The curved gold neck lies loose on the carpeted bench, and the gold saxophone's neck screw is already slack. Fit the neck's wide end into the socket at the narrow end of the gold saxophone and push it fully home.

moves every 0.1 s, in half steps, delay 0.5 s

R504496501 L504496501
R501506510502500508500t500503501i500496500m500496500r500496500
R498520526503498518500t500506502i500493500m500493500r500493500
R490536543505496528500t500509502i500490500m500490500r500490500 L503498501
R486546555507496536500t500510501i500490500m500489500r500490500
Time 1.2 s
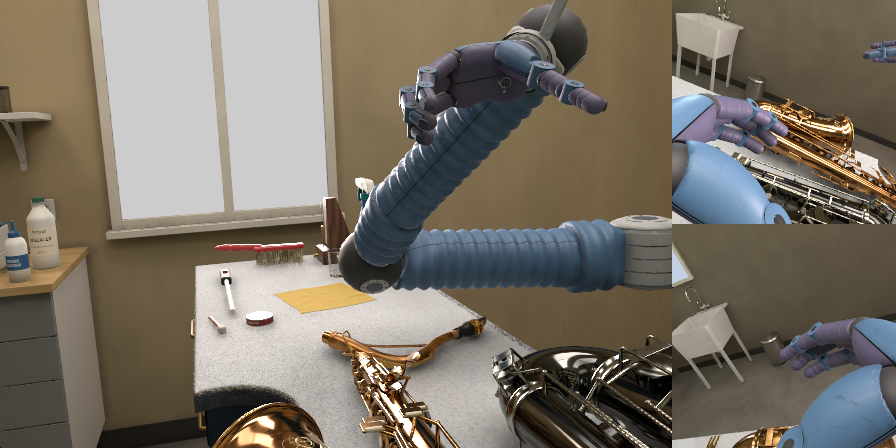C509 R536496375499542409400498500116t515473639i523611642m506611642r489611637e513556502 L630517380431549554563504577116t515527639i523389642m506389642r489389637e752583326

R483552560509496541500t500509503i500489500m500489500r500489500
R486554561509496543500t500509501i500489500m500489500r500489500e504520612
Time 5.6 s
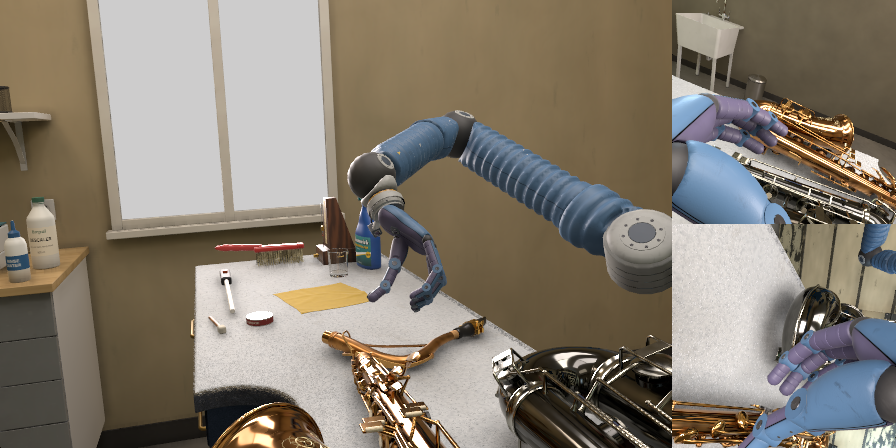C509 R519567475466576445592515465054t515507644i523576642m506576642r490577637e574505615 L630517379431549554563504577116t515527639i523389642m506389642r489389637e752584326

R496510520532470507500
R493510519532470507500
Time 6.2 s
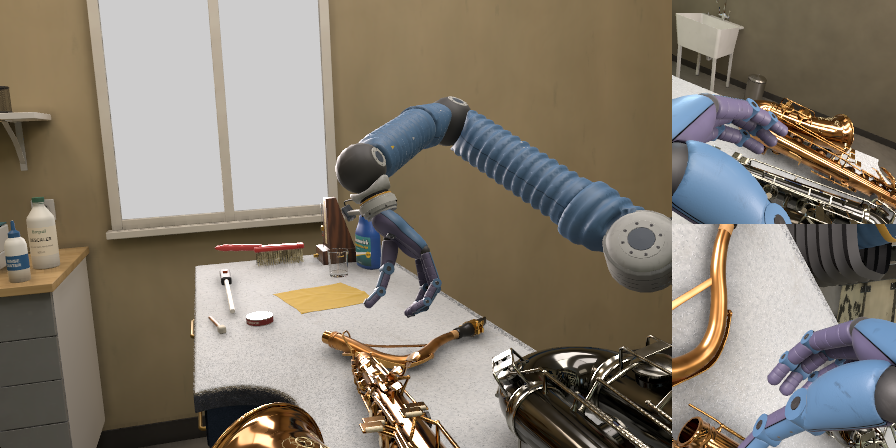C509 R518572483474589462595530505054t515507644i523576642m506576642r490577637e568497604 L630517379431549554563504577116t515527639i523389642m506389642r489389637e752584326

R489518512533470504500
R489520512531470505500
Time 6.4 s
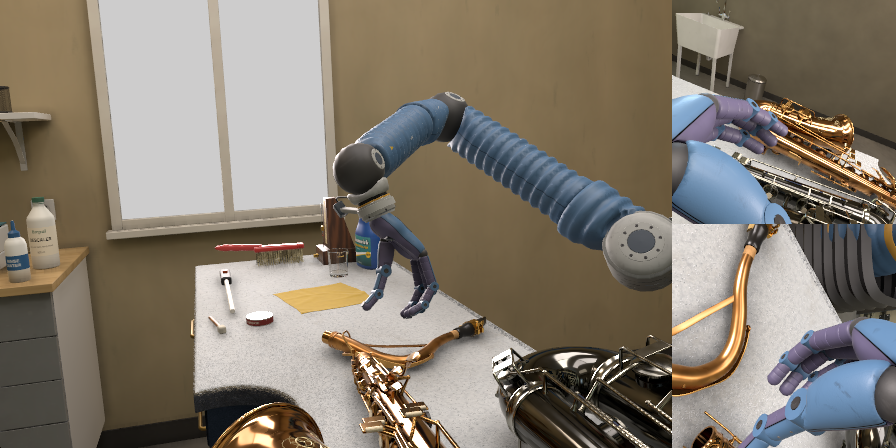C509 R517573485476592470593531519054t515507644i523576642m506576642r490577637e565494599 L630517379431549554563504577116t515527639i523389642m506389642r489389637e752584326

R488520510529470506500
R488520508528472504500
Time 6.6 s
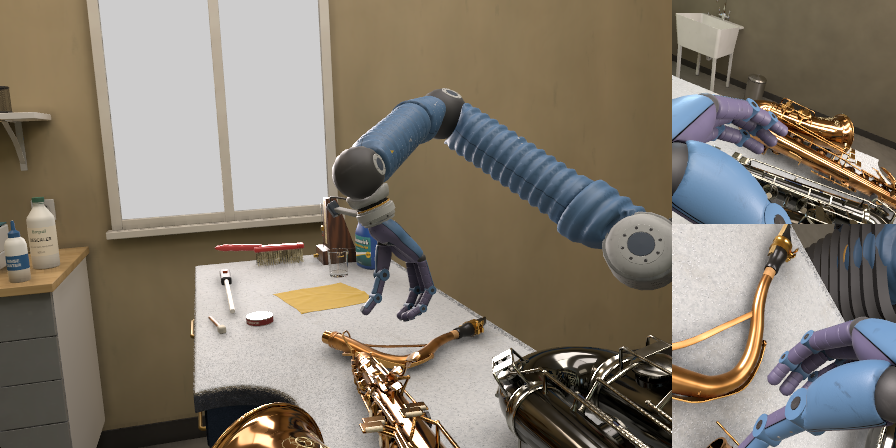C509 R516575487477595477590530533054t515507644i523576642m506576642r490577637e562492595 L630517379431549554563504577116t515527639i523389642m506389642r489389637e752584326

R491518505526476502500
R493514504520482502500
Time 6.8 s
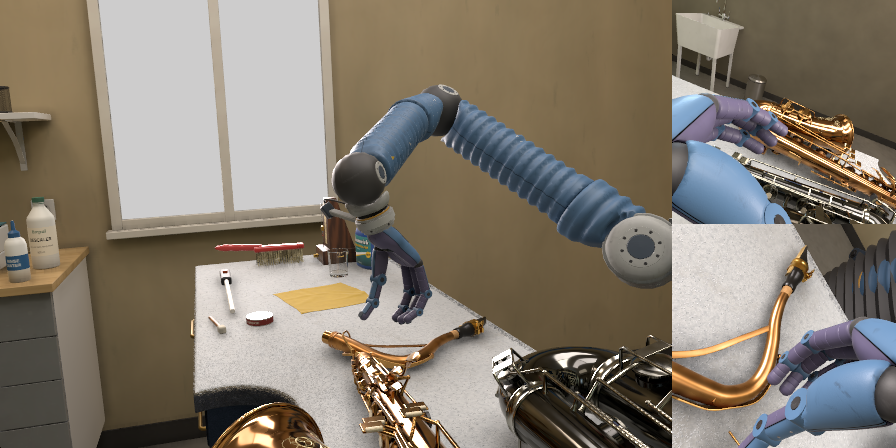C509 R515578489478596485585527546054t515507644i523576642m506576642r490577637e559491590 L630517380431549554563504577116t515527639i523389642m506389642r489389637e752584326

R497506503511490503500
hold
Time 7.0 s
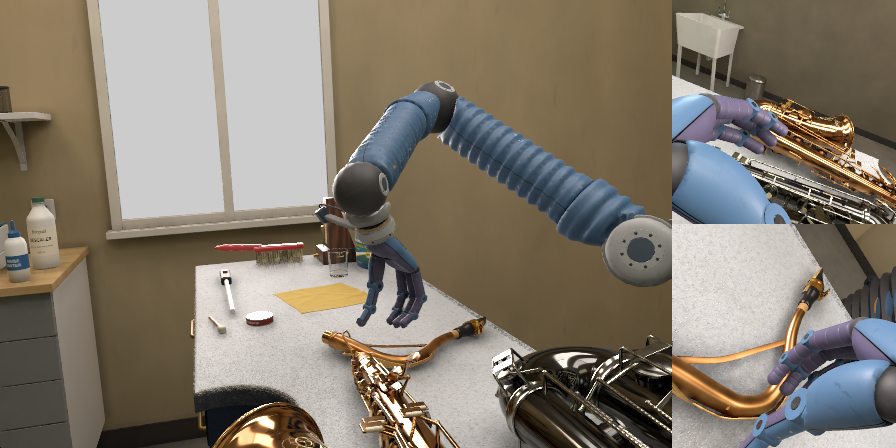C509 R514580490478597492580523555054t515507644i523576642m506576642r490577637e556489584 L630517379431549554563504577116t515527639i523389642m506389642r489389637e752584326

hold
R504496501500500500500
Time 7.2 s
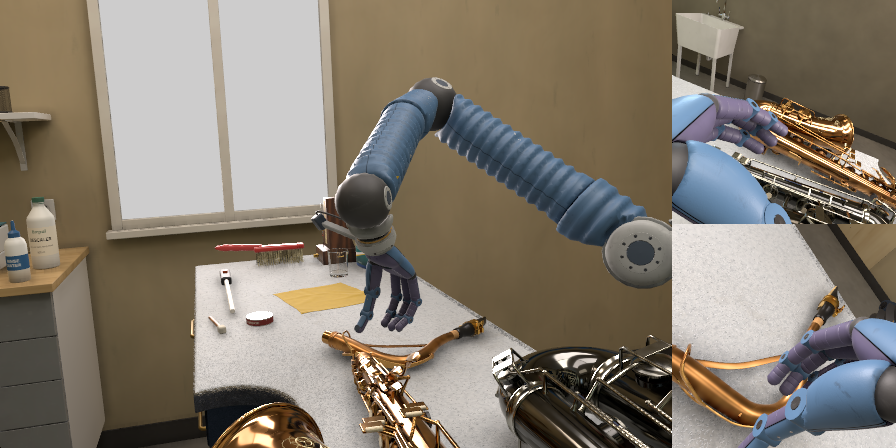C509 R512583491477597501572516567054t515507644i523576642m506576642r490577637e553487579 L631517379431549554563504577116t515527639i523389642m506389642r489389637e752584326

hold
R503502501
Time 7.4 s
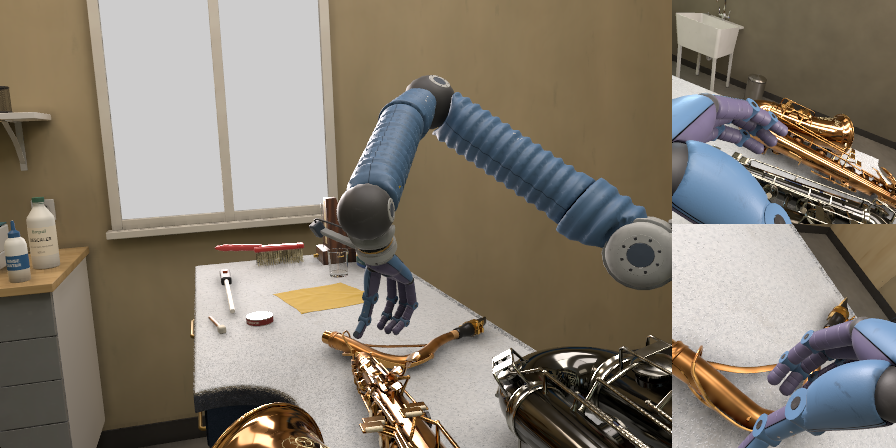C509 R511584492476597505568513572054t515507644i523576642m506576642r490577637e551486574 L630517379431549554563504577116t515527639i523389642m506389642r489389637e752584326

R501522504
R500544508
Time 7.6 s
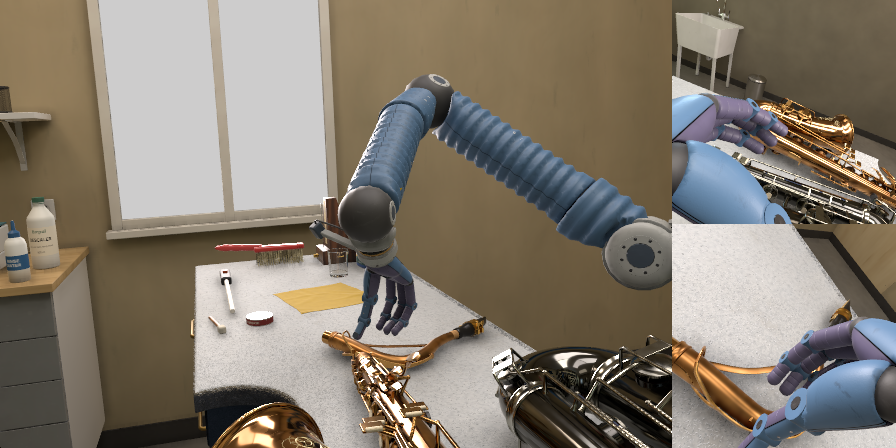C509 R511585492476597507567512573054t515507644i523576642m506576642r490577637e551486573 L630517380431549554563504577116t515527639i523389642m506389642r489389637e752584326

R500554506
R503550503
